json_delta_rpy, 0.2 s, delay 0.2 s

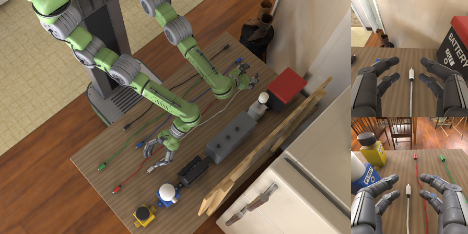R 627 -255 90, 0 -83 -56, -100 0 0, 40, tips 18 -28 147, 18 28 146, -18 28 146, -18 -28 146. L 628 338 89, 0 83 -56, 100 0 0, 40, tips 18 28 147, 18 -28 147, -18 -28 147, -18 28 147. Base. Camera 982 -426 1469, -29 25 -92, 68 74 -2

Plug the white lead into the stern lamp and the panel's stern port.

{"right": {"position": {"x": -0.8, "y": 0.1, "z": -1.4}}, "left": {"position": {"x": 0.4, "y": 0.0, "z": -0.6}}}
